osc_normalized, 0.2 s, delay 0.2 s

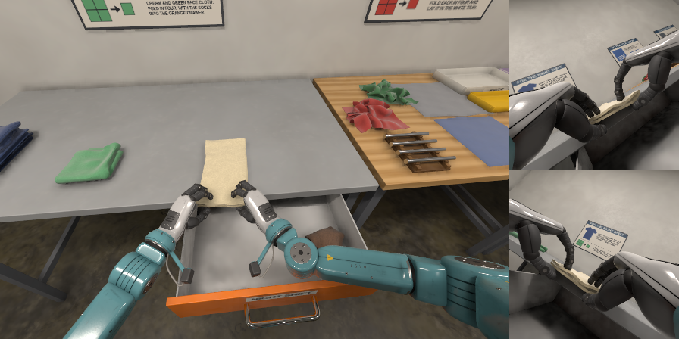R 522 1 822, 63 48 -62, 63 16 76, 23, tips 15 31 124, 21 66 126, 4 72 125. L 522 85 822, 63 -47 -62, -63 16 -76, 25, tips 15 -29 124, 21 -66 125, 4 -72 126. Base. Head -6 46. Camera 172 -8 1306, 69 -7 -72, -10 -99 0

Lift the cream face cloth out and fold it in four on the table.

[0.005, 0.003, 0.025, -0.001, 0.020, 0.000, 0.72, 0.001, 0.025, 0.004, 0.000, -0.019, 0.001, 0.000, 0.000, 0.000, 0.001, -0.007, 0.020, 0.002, 0.012, 0.000, 0.68, 0.001, -0.014, 0.000, 0.000, 0.015, 0.001, 0.000, 0.000, 0.000, 0.000, 0.000, 0.000, 0.000, 0.000]
